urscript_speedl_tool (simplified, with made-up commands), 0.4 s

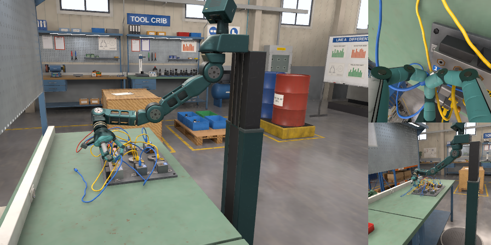R -294 471 1161, 47 84 -27, 7 27 96, 4, tips 0 -14 136, 2 1 129, -13 7 137. Base. Camera 1414, 1 24 97, 100 -2 0

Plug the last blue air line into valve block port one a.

speedl(in_tool([0.005, 0.002, 0.021, 0.03, 0.01, -0.05]), a=5)
rq_move(255)
set_thumb([0.000, 0.000, 0.000])
set_index([0.000, 0.000, 0.000])
set_middle([0.003, 0.000, -0.002])
set_base([0.000, 0.000, 0.000])
